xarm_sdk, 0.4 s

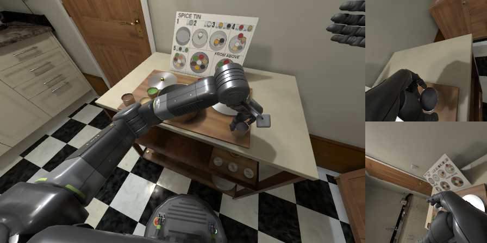R 444 -278 380, -8 99 11, 96 10 -27, 96, tips 15 -12 123, 21 106 124, 4 106 125, -13 107 122, -28 104 102. L 425 -168 60, 0 0 -100, -47 88 0, 39, tips 15 -10 124, 15 -84 125, 6 -44 74, -10 -40 66, -21 -39 59. Camera 140 7 429, 60 9 -79, 12 -99 -2
right.set_servo_cartesian([443.6, -277.9, 380.1, -67.4, -72.7, -17.4])
right.set_gripper_position(850)
right.move_thumb(14.9, -12.0, 123.1)
right.move_index(21.1, 105.6, 124.2)
right.move_middle(3.9, 106.3, 125.3)
right.move_ring(-12.5, 106.7, 121.6)
right.move_little(-28.1, 104.4, 102.2)
left.set_servo_cartesian([424.5, -167.8, 60.3, 179.9, 0.1, -152.0])
left.set_gripper_position(346)
left.move_thumb(15.2, -9.7, 124.2)
left.move_index(14.8, -83.9, 125.4)
left.move_middle(6.2, -43.6, 73.9)
left.move_ring(-9.9, -39.9, 65.8)
left.move_little(-21.5, -38.9, 59.3)

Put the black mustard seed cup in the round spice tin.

right.set_servo_cartesian([443.6, -278.1, 380.2, -67.5, -72.8, -17.2])
left.set_servo_cartesian([425.4, -167.8, 53.9, 180.0, 0.1, -152.0])
left.set_gripper_position(284)
left.move_thumb(15.1, -12.7, 124.2)
left.move_index(14.8, -79.1, 125.4)
left.move_middle(6.2, -43.6, 74.0)
left.move_ring(-9.8, -39.7, 66.1)
left.move_little(-21.3, -38.9, 59.4)
